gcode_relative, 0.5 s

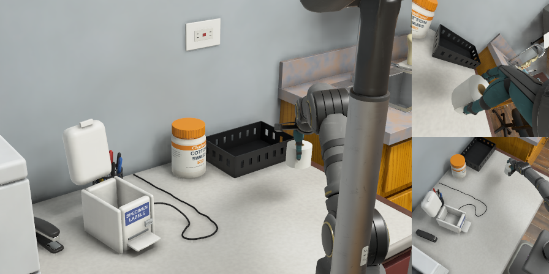R 572 -352 180, 11 -9 -99, 74 -66 14, 62, tips 13 1 106, 18 76 106, 3 77 105. Camera -560 785 920, 74 -53 -41, -58 -81 1

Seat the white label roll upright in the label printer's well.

G91 G1 X34.0 Y111.0 Z20.0 A0.1 B0.1 C10.5 S47.6
